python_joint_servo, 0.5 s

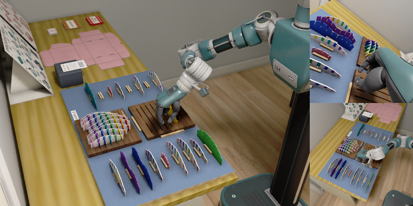R joints 54 33 -58 118 25 -97 65, 543 -55 117, 9 0 -100, 99 -8 9, 4, tips 15 33 124, 16 61 126, 7 44 74, -10 40 66, -21 39 60. Torso joints 658. Camera 956 889 947, -29 -75 -59, -93 37 -1
arm.servo_j([0.934, 0.579, -1.007, 2.052, 0.442, -1.690, 1.142])
arm.gripper.move(0.004)
arm.move_thumb(0.015, 0.033, 0.124)
arm.move_index(0.016, 0.061, 0.126)
arm.move_middle(0.007, 0.044, 0.074)
arm.move_ring(-0.010, 0.040, 0.066)
arm.move_little(-0.021, 0.039, 0.060)
torso.move(0.658)

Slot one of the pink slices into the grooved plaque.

arm.servo_j([0.985, 0.314, -1.110, 1.747, 0.342, -1.606, 1.149])
arm.move_middle(0.006, 0.044, 0.074)
arm.move_ring(-0.010, 0.040, 0.065)
